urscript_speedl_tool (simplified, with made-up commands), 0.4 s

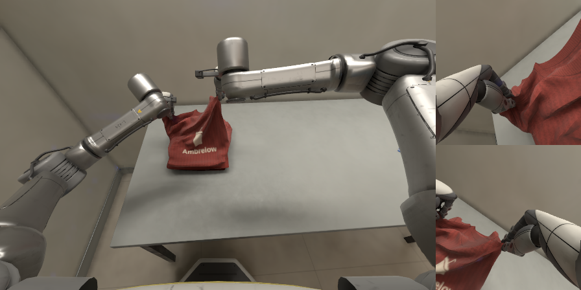R 9 347 557, -1 99 15, -8 -15 99, 0, tips 17 44 135, 24 56 136, 6 49 133, -11 52 131. L -214 474 594, 0 100 4, -4 4 -100, 0, tips 17 -41 135, 22 -55 136, 7 -54 136, -11 -52 132. Base. Head 0 49. Camera 1445, 0 75 66, 100 0 0

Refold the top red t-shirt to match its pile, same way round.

right: speedl(in_tool([0.000, 0.000, 0.000, 0.00, 0.00, 0.00]), a=5)
right: rq_move(255)
right: set_thumb([0.000, 0.000, 0.000])
right: set_index([0.000, 0.000, 0.000])
right: set_middle([0.000, 0.000, 0.000])
right: set_ring([0.000, 0.000, 0.000])
left: speedl(in_tool([-0.010, 0.008, -0.005, 0.01, 0.00, -0.02]), a=5)
left: rq_move(255)
left: set_thumb([0.000, 0.000, 0.000])
left: set_index([0.000, 0.000, 0.000])
left: set_middle([0.000, 0.000, 0.000])
left: set_ring([0.000, 0.000, 0.000])
set_base([0.000, 0.000, 0.000])
set_head([0.00, 0.00])
